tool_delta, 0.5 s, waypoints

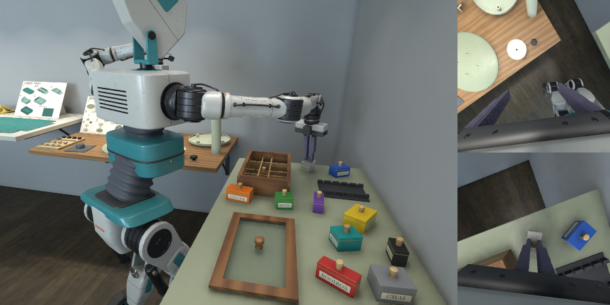R 368 421 1183, 7 99 8, 75 0 -66, 15. L -348 204 1420, 0 100 0, 78 0 -62, 128. Camera 480, 1 32 95, 100 -2 0

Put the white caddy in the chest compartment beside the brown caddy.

R500500437500500503485 L500500500
